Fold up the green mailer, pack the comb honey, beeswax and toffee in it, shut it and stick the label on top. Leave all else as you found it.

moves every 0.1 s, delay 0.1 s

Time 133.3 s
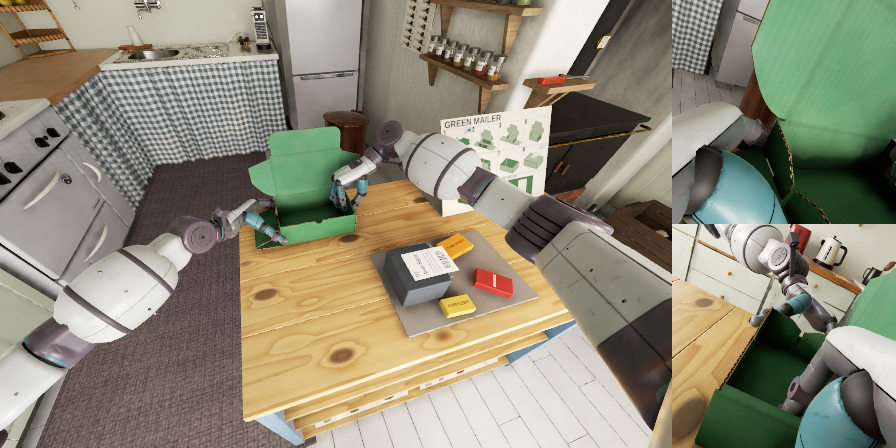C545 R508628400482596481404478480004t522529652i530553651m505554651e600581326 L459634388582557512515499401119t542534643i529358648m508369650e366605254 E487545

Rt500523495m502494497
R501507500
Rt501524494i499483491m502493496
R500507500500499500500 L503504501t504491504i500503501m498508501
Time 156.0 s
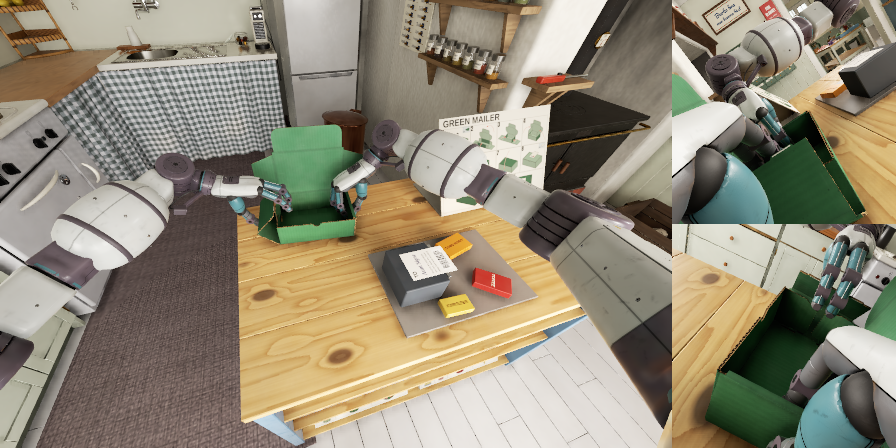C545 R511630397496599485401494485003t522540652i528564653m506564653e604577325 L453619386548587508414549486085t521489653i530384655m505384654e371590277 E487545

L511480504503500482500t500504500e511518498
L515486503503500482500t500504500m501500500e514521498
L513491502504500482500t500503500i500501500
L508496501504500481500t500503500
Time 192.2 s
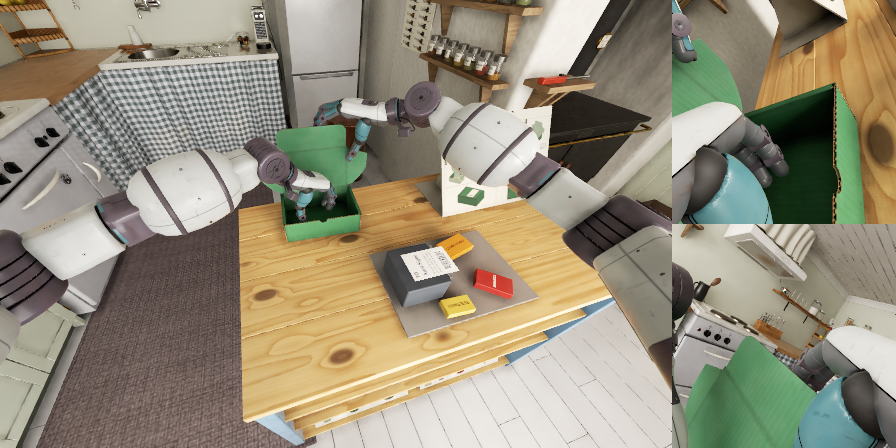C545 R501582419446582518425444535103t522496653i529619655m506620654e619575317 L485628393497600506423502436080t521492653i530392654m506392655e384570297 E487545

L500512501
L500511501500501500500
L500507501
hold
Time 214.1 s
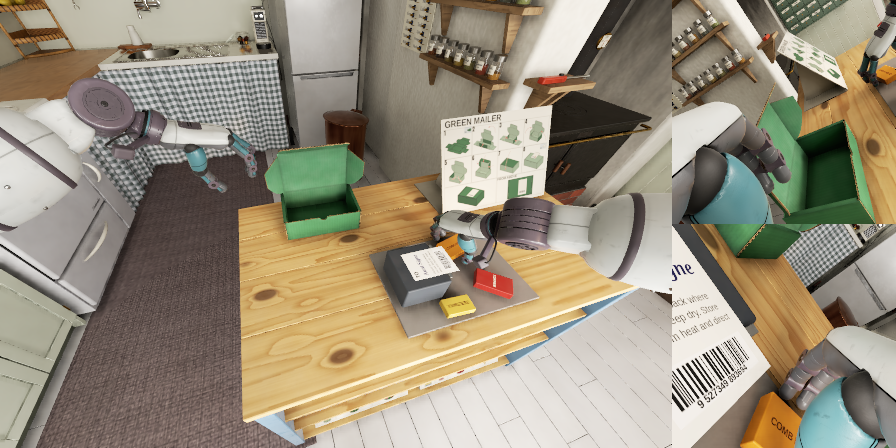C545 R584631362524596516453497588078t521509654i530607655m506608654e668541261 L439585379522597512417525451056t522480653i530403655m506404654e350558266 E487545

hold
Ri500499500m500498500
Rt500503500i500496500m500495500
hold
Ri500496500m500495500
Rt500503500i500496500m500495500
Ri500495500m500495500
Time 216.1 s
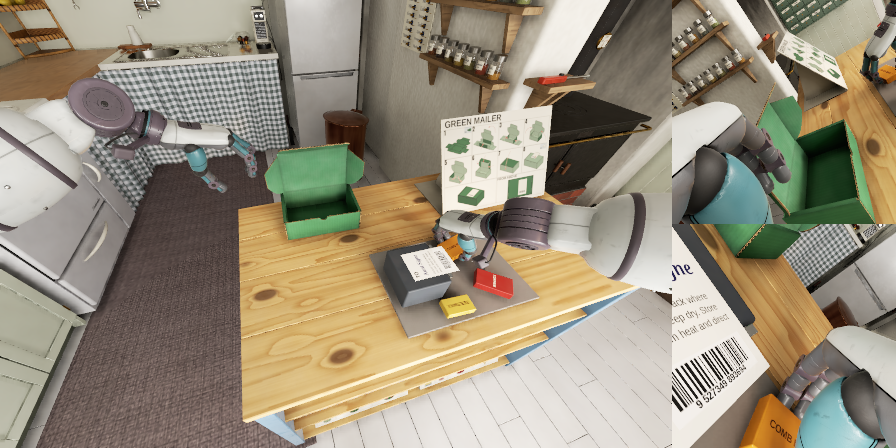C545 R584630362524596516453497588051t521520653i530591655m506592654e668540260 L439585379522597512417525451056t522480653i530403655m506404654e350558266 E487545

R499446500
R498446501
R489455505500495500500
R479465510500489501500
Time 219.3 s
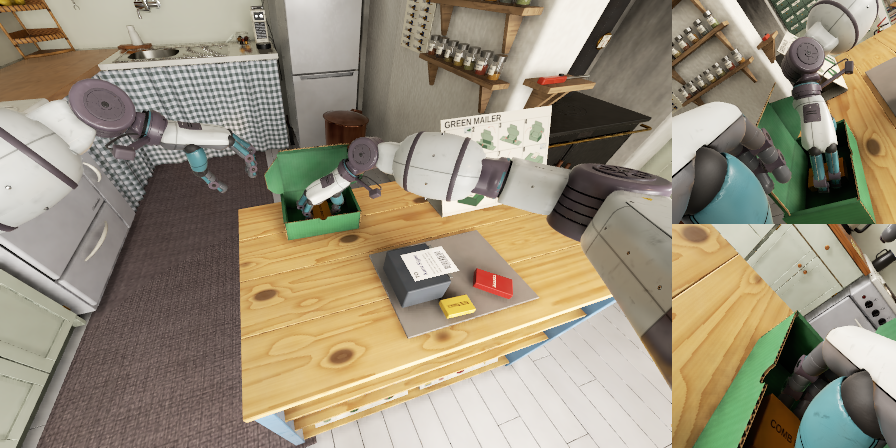C545 R491632397491596527402497481051t521520653i530591655m506592655e610565326 L439585379522597512417525451056t522480653i530403655m506404654e350558266 E487545

hold
hold
R500500500t501514498i500490498m500495498
Rt500505500i500497500m500498500
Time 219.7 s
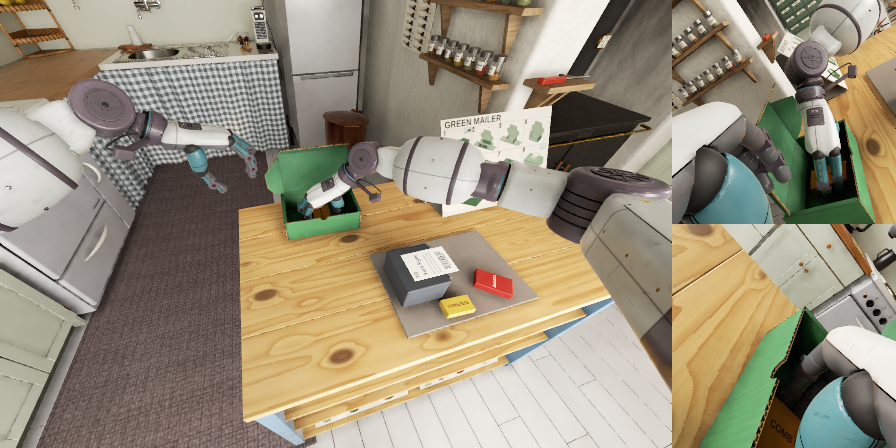C545 R491633397491596527402497481051t521520653i530591655m506592655e611565326 L439585379522597512417525451056t522480653i530403655m506404654e350558266 E487545

Rt500499500i500501500m500501500
hold
Ri500501500m500501500
Rt500499500i500501500m500501500
Rt500498500i500503500m500503500
Rt500494500i500509500m500507500
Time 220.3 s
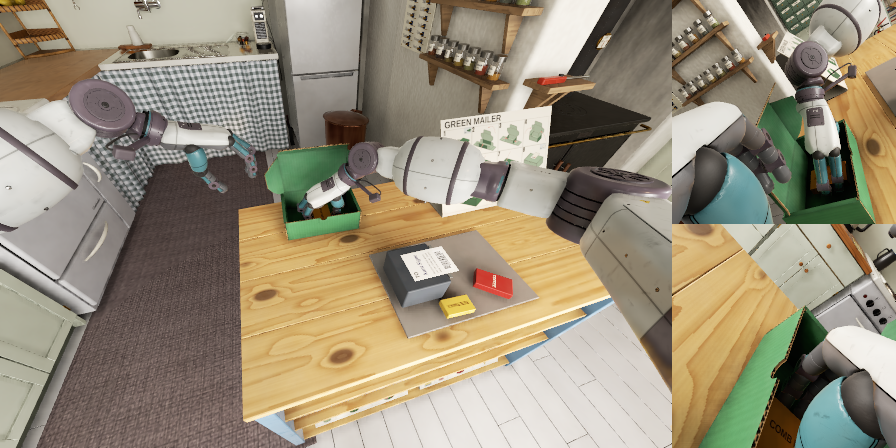C545 R491633397492596527402497481055t521517653i530593655m505593655e611565326 L439585379522597512417525451056t522480653i530403655m506404654e350558266 E487545

Rt500492500i500511500m500510500
Rt500491500i500511500m500511500
Rt500491500i500510500m500511500
Rt500490500i500510500m500511500
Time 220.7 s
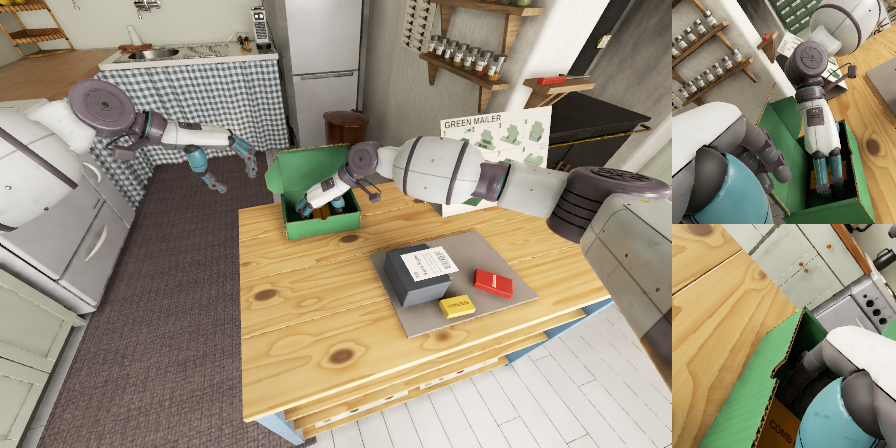C545 R491633397492596527402497481073t521510654i530604655m505603655e611565326 L439585379522597512417525451056t522480653i530403655m506404654e350558266 E487545

Rt500489500i500511500m500511500
Rt500489500i500511500m500511500
hold
Rt500498500
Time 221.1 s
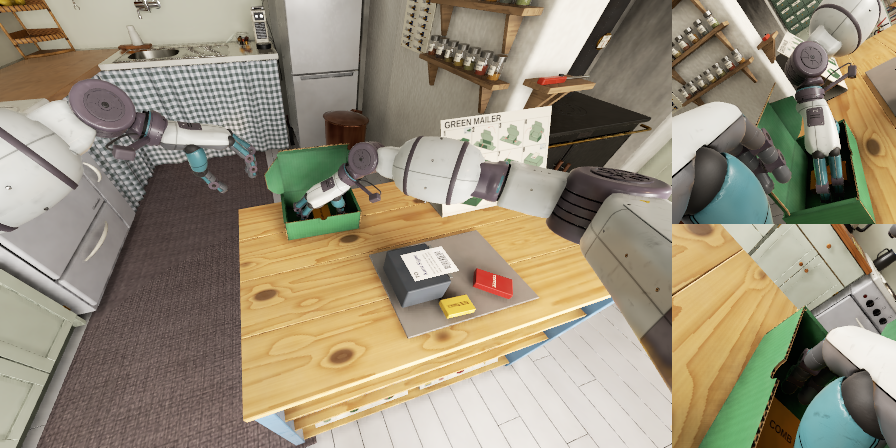C545 R491633397492596527402497481100t521497654i530618655m505617655e611565326 L439585379522597512417525451056t522480653i530403655m506404654e350558266 E487545

R500497500
R500477500
R500456499
R502445493e510474501
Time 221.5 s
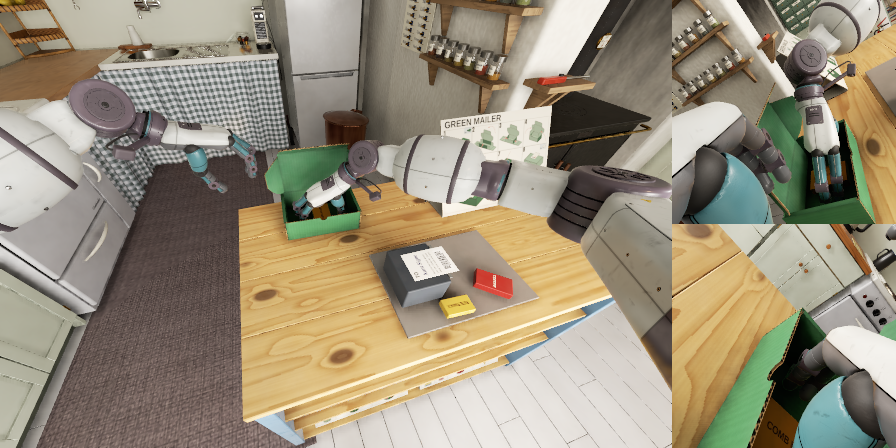C545 R491627397491596528402497481106t521495654i530621655m505621655e612561326 L439585379522597512417525451056t522480653i530403655m506404654e350558266 E487545

R507449487e514475498
R523460488499502500500e526480489
R541473492499505501500e536486480
R552483498499506502500e542489473
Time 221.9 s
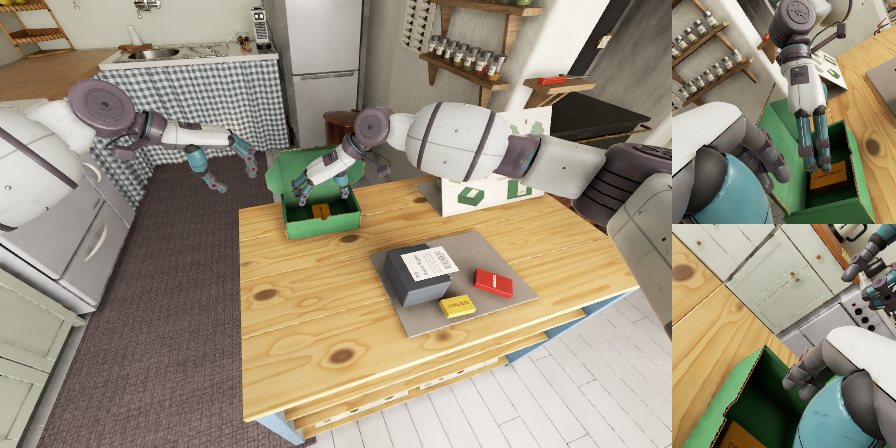C545 R498607392492596528402497483106t521495654i530621655m505621655e623552322 L439585379522597512417525451056t522480653i530403655m506404654e350558266 E487545

R555486501499507502500
R555490498499507502500
R553493492499508501500
R551498482499509500500
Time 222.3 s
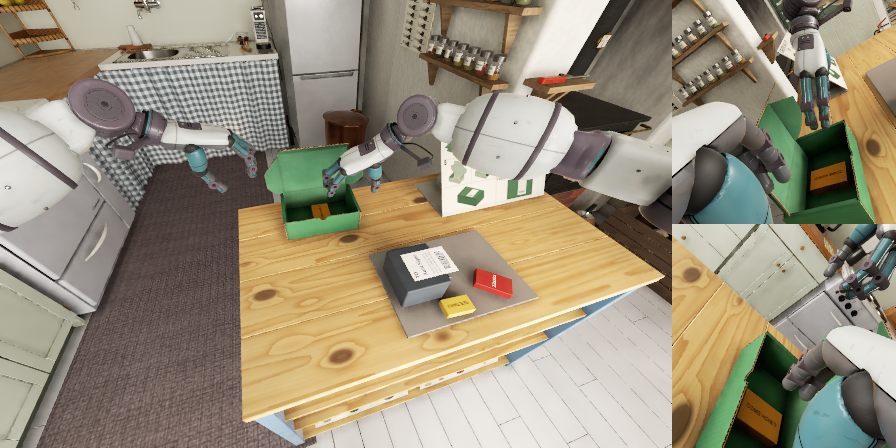C545 R520602390492596528400494493106t521495654i530621655m505621655e639550308 L439585379522597512417525451056t522480653i530403655m506404654e350558266 E487545

R548500473499509500500e540487458
R546503468499509500500
R544502467500509499500
R544504466499509499500
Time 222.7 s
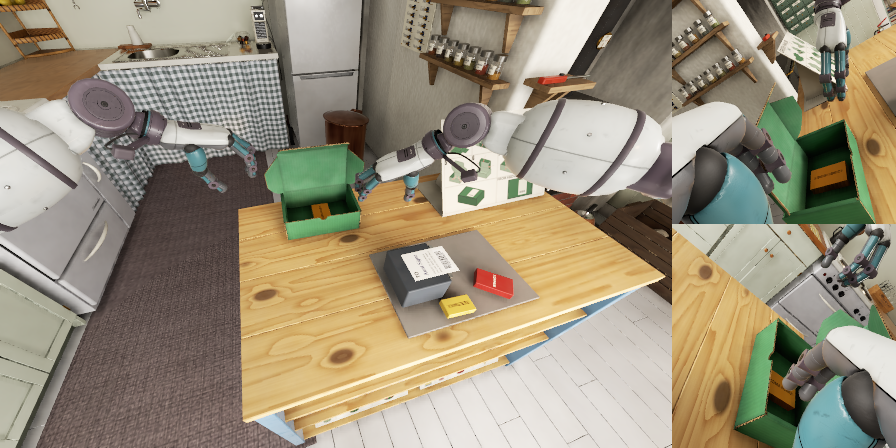C545 R540602379496596529400494507106t521495654i530621655m505621655e655545288 L439585379522597512417525451056t522480653i530403655m506404654e350558266 E487545

R544504467499509499500
R545504467499509499500
R545503467500509499500
R544503466500509499500
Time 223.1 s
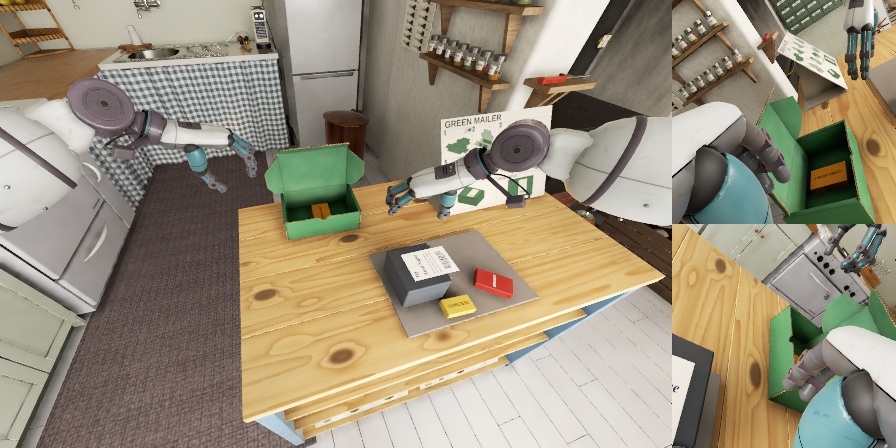C545 R559603364501596529402495520106t521495654i530621655m505621655e666539266 L439585379522597512417525451056t522480653i530403655m506404654e350558266 E487545

R544504466499509499500
R544504467499509499500
R544504468499509499500
R544506467499509499500e509481442
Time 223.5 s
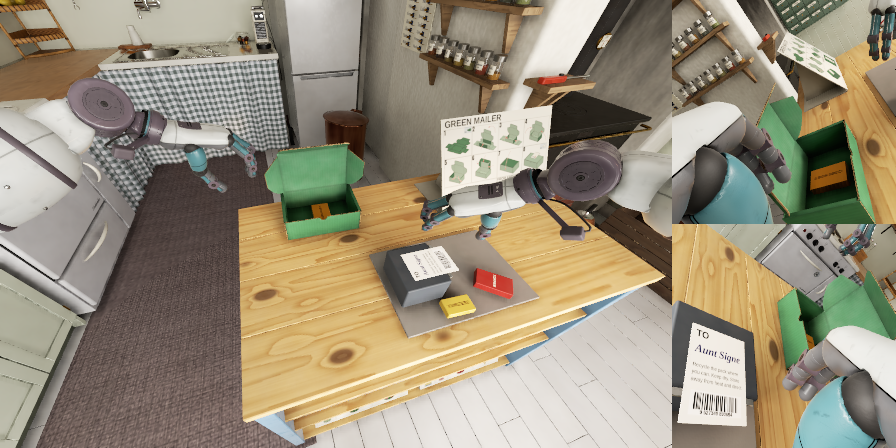C545 R575605351505596529405496531106t521495654i530621655m505621655e671533248 L439585379522597512417525451056t522480653i530403655m506404654e350558266 E487545

R544507467499509500500e505484442
R544507467500509500500
R542508469499508499500
R526504481499505499500
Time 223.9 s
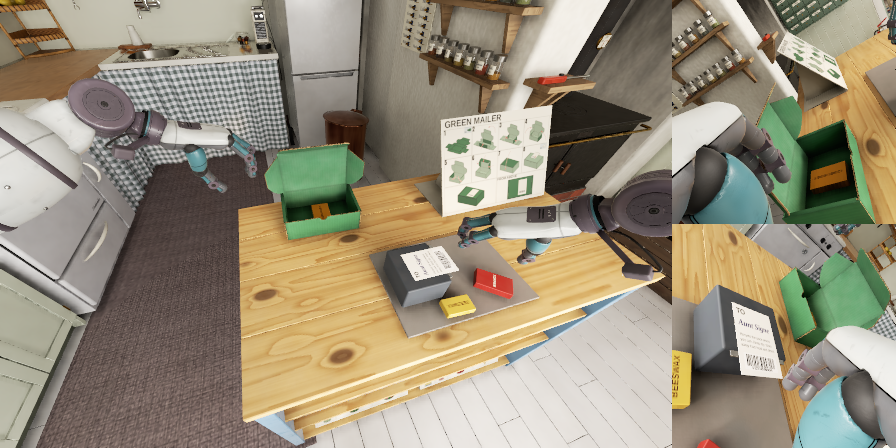C545 R594607337509596527410496544106t521495654i530621655m505621655e673524223 L439585378522597512417525451056t522480653i530403655m506404654e350558266 E487545

R509502494
hold
hold
hold
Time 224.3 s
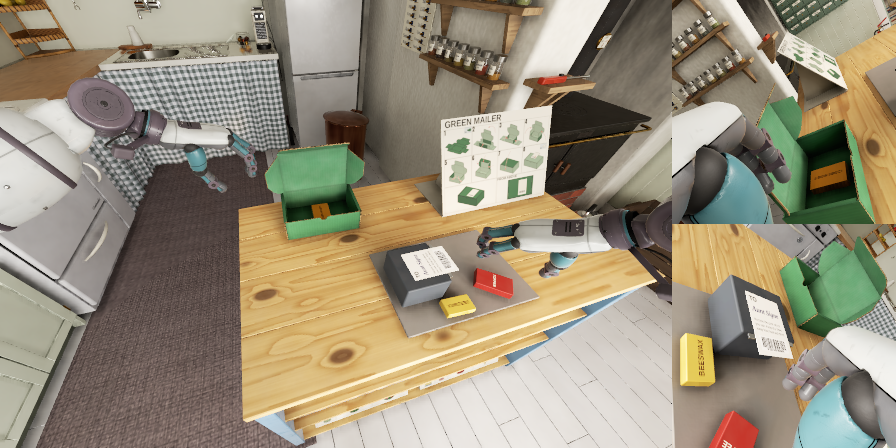C545 R600608331511596526412497548106t521495654i530621655m505621655e672521215 L439585378522597512417525451056t522480653i530403655m506404654e350557266 E487545

hold
L500499499
hold
L500500500
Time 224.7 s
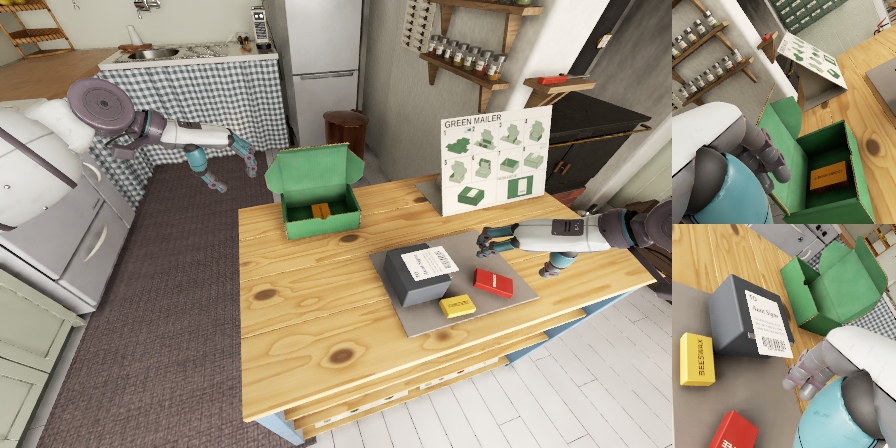C545 R600608332511596526412497548106t521495654i530621655m505621655e672521215 L439584379522597512417525451056t522480653i530403655m506404654e350558266 E487545

hold
hold
hold
R499518498500499500500
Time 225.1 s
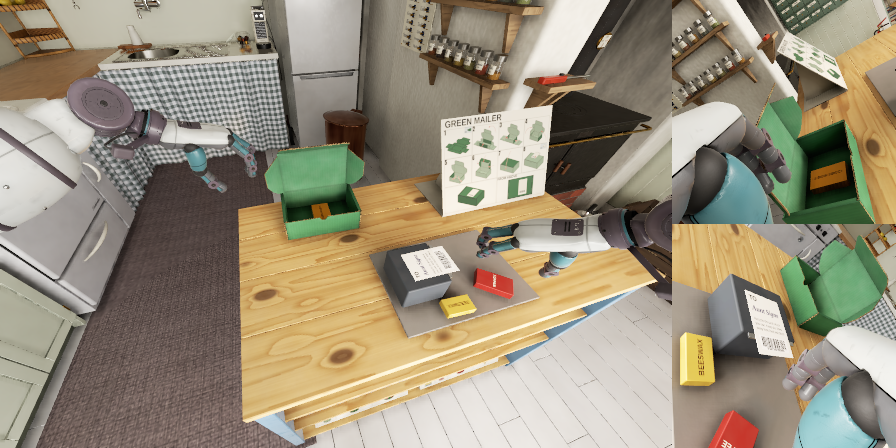C545 R600608332511596526412497548106t521495654i530621655m505621655e672521215 L439584378522597512417525451056t522480653i530403655m506404654e350557266 E487545

R499536496500498500500
R499544497500498500500
R500540499e501509516
R500534499501499500500
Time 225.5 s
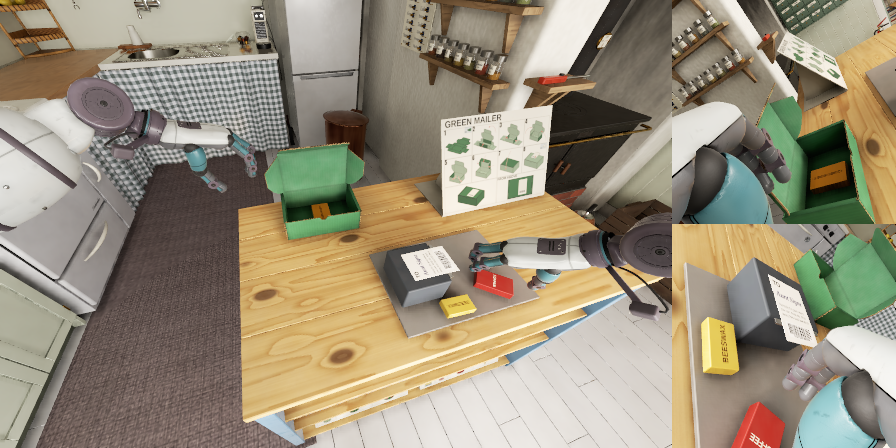C545 R600623330510596526411497546106t521495654i530621655m505621655e673522220 L439584378522597512417525451056t522480653i530403655m506404654e350557266 E487545

R500525499
R499514499
hold
hold
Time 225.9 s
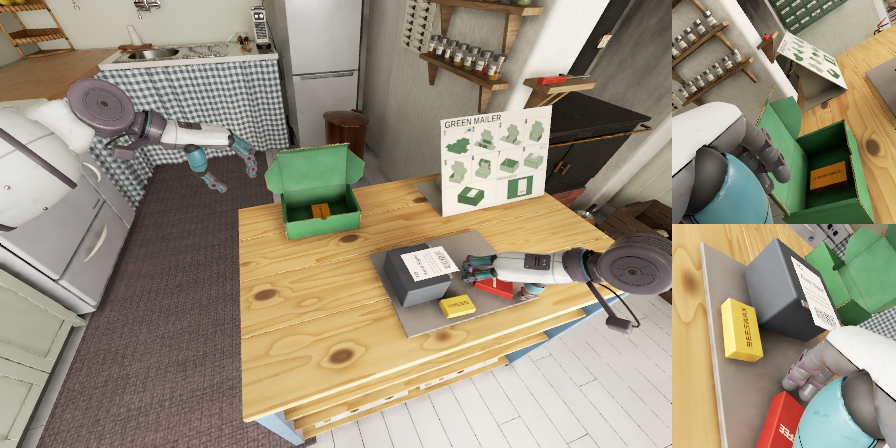C545 R600632331510596527411497545106t521495654i530621655m505621655e673525225 L439585378522597512417525451056t522480653i530403655m506404654e350558266 E487545

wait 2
Rm500499500
Rt500503500i500497500m500496500
hold
Rt500503500m500496500
Rt500503500i500498500m500496500
Rm500495500
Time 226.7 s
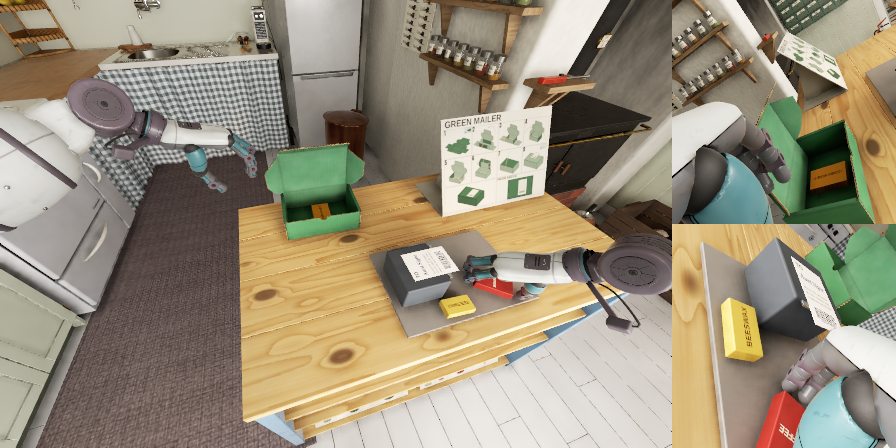C545 R600632331510596527411497545099t521498654i530618655m505617655e673525225 L439585378522597512417525451056t522480653i530403655m506404654e350558266 E487545

Rt500503500i500498500m500495500
Ri500498500m500495500
Rt500502499i500498499m500495499
Rt500502499i500498499m500495499
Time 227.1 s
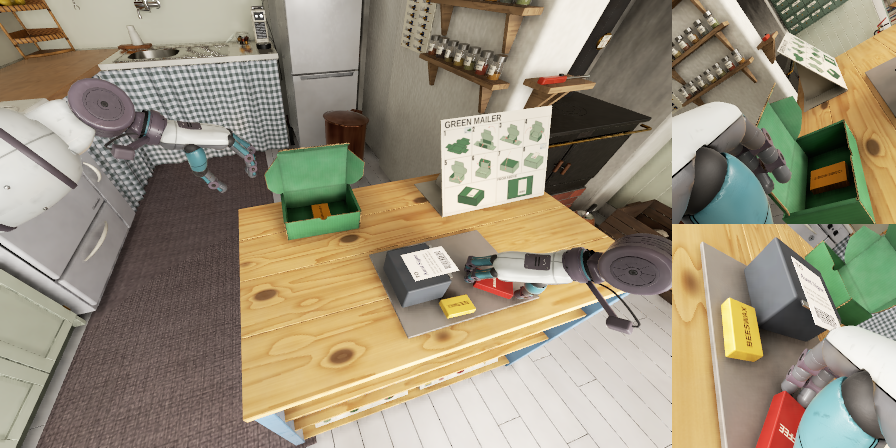C545 R600632331510596527411497545092t521501654i530616655m505611655e673525225 L439585378522597512417525451056t522480653i530403655m506404654e350558266 E487545

Rt500503500i500497500m500501500
Rt500505500i500495500
Rt500506500i500495500
Rt500499500i500496500
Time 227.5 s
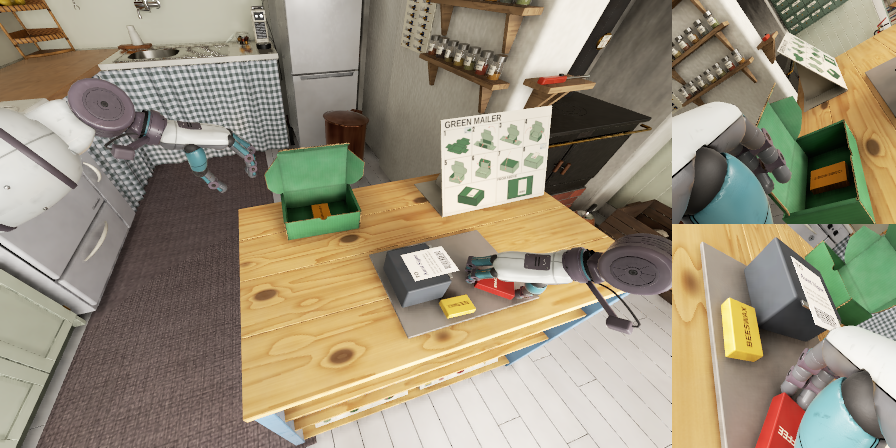C545 R600632331510596527411497545085t521505653i530611655m505610655e673525225 L439585378522597512417525451056t522480653i530403655m506404654e350558266 E487545

Rt500498500i501500500
Rt500507500i500496500m500497500
Rt501515500i500492500m500495500
Rt501520499i499488500m500494499
R500496500
R500478500t500519499i500487500m501493499
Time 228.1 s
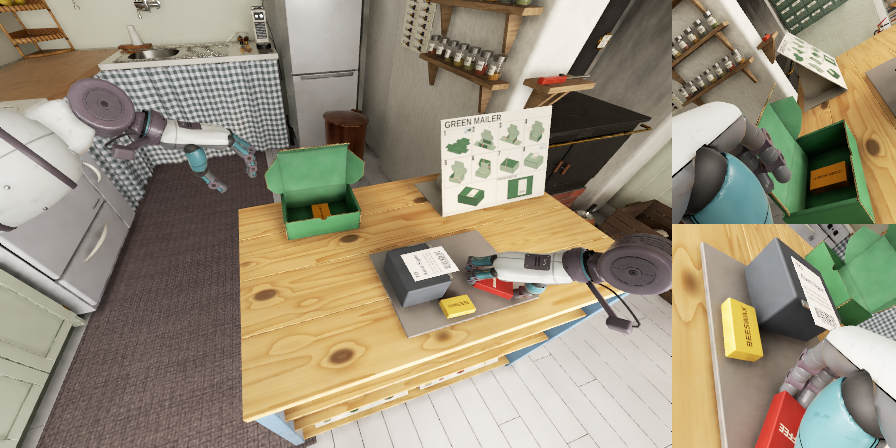C545 R600631331510596527411497545080t522509653i530609655m505609654e673525224 L439585378522597512417525451056t522480653i530403655m506404654e350558266 E487545

R500458500i500486500
R500446500e499494475
R498446501e499498479
R488455509499498500500
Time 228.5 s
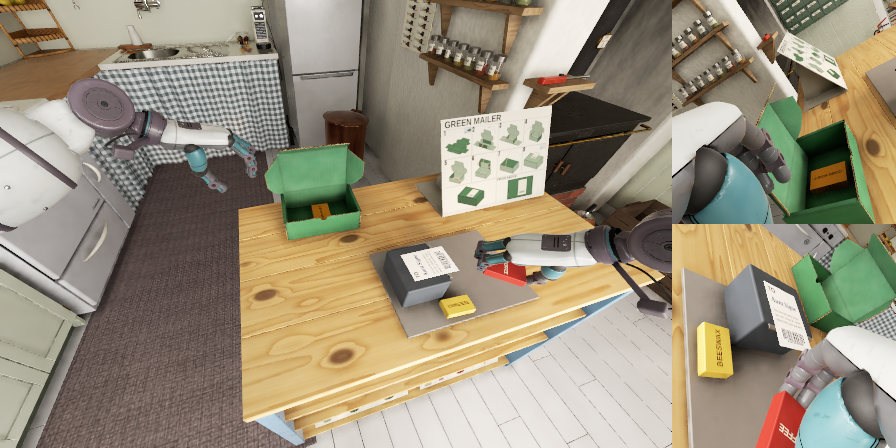C545 R600611331510596527411497545080t521509653i530608655m506609654e672522216 L439585379522597512417525451056t522480653i530403655m506404654e350558266 E487545

R477467518499495500500
R466482528500493501500
R460493532500492501500
R457499533500492501500
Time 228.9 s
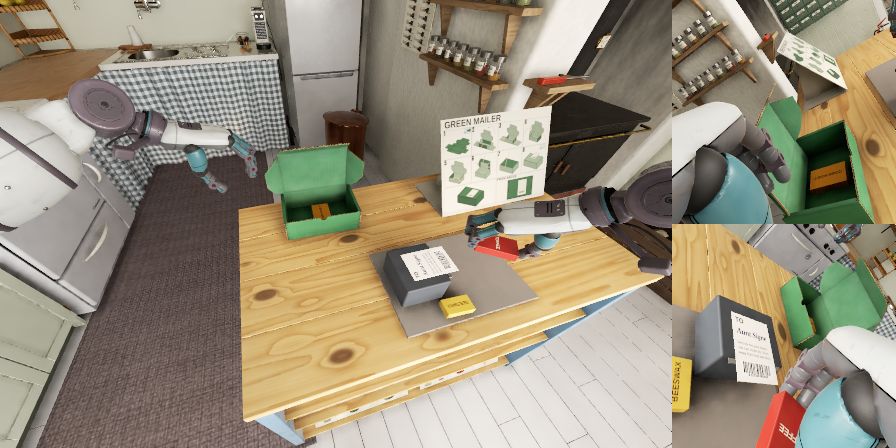C545 R587602341507596527407497537080t521509653i530608655m506609654e673527230 L439585378522597512417525451056t522480653i530403655m506404654e350558266 E487545

R457499533500492501500
R457499533501492501500
R457499533501491501500
R457499532501491501500
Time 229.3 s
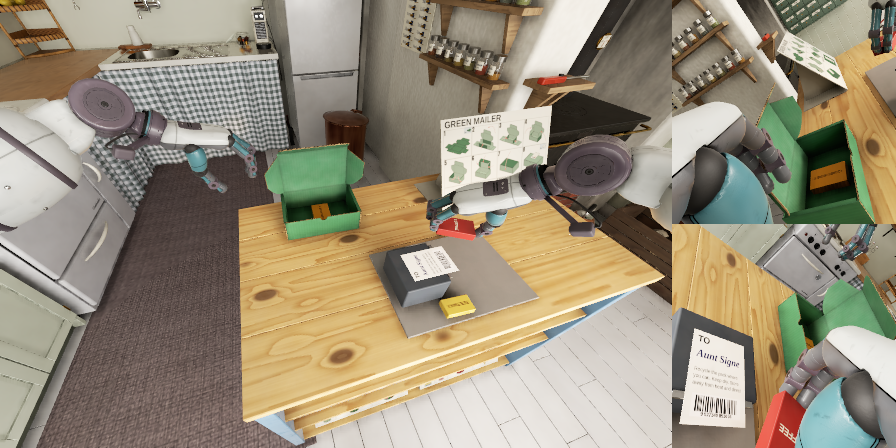C545 R569602355503596528403495525080t521509653i530608655m506609654e669535255 L439585378521597512417525451056t522480653i530403655m506404654e350558266 E487545

R458499532500492501500
R458499532500492500500e478515553
R457499532501492500500
R457498533501492501500
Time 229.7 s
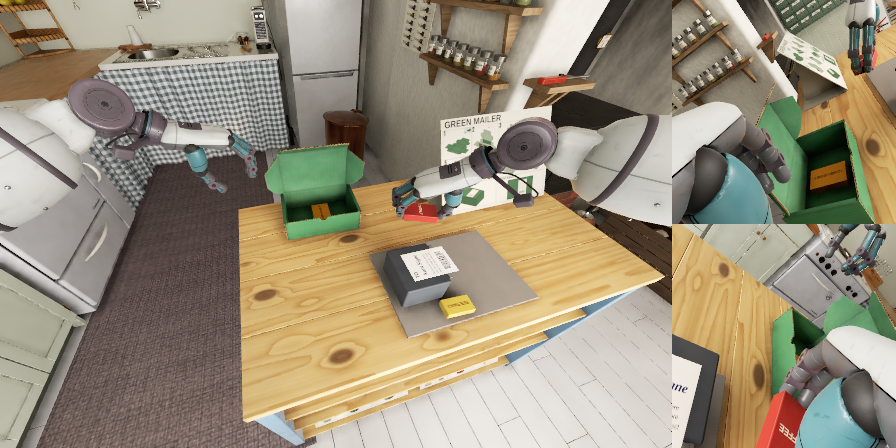C545 R551602369499596528401495513080t521509653i530608655m506609654e660542278 L439585379521597512417525451056t522480653i530403655m506404654e350558266 E487545

R458499532501492501500
R458499533501492501500
R457500532501491501500e465510545
R456500530501491501500t502519500m499493500e463508543
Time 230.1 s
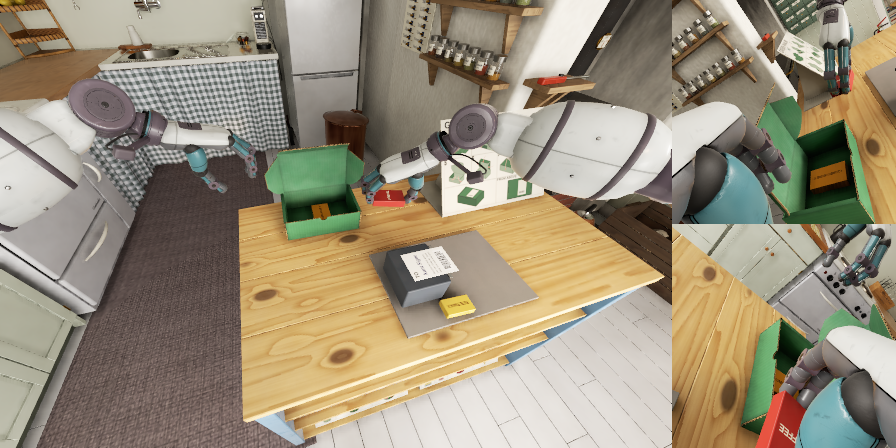C545 R533601384494596527400494501080t521509653i530608655m506609654e647548299 L439585378521597512417525451056t522480653i530403655m506404654e350558266 E487545

R454501526501492500500e462507540
R451503515501493499500
R449506505501493499500
R448509498501493499500
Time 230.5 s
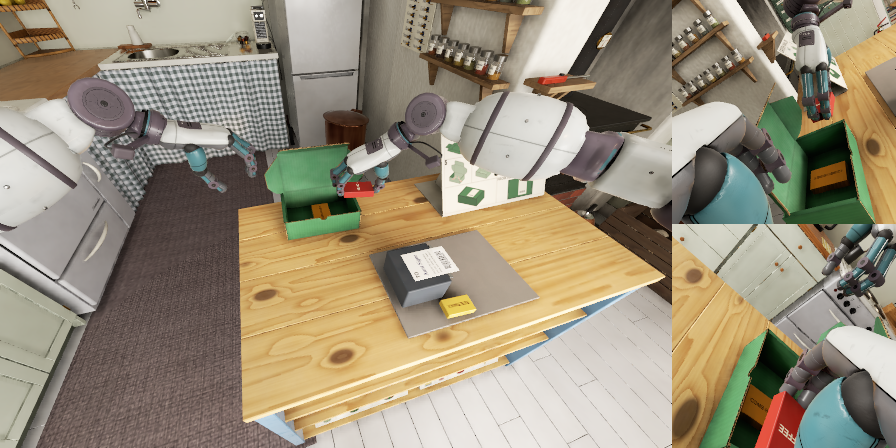C545 R516602391492596527401494490080t522508654i530608655m505609655e635550311 L439585378522597512417525451056t522480653i530403655m506404654e350557266 E487545

R448511497501494498500e464505526
R453517503501495498500e463506524
R461524511501496499500e465511520
R477538514e474518512
